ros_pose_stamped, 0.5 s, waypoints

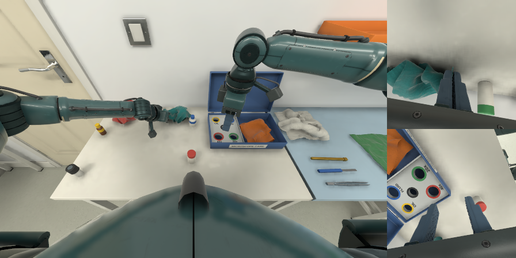R 407 -110 192, -1 2 -100, -94 35 1, 44. L 591 151 29, 60 -15 -79, 22 97 -1, 2. Base. Head 0 48. Camera 108 0 489, 67 0 -74, 0 -100 0
right_pose: {position: {x: 0.4071, y: -0.1103, z: 0.1921}, orientation: {x: -0.572, y: 0.820, z: 0.009, w: 0.002}}
right_gripper: {position: 0.0440}
left_pose: {position: {x: 0.5909, y: 0.1510, z: 0.0291}, orientation: {x: 0.105, y: 0.939, z: -0.042, w: 0.324}}
left_gripper: {position: 0.0017}
base: {forward: 0.0000, left: 0.0000, turn_left: 0.000}
head: {pan: 0.000, tilt: 0.838}

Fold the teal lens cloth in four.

right_pose: {position: {x: 0.4070, y: -0.1104, z: 0.1922}, orientation: {x: -0.567, y: 0.824, z: 0.011, w: 0.002}}
left_pose: {position: {x: 0.5788, y: 0.1396, z: 0.0932}, orientation: {x: 0.106, y: 0.939, z: -0.042, w: 0.324}}
left_gripper: {position: 0.0008}
base: {forward: 0.0000, left: 0.0003, turn_left: 0.000}
head: {pan: -0.002, tilt: 0.836}
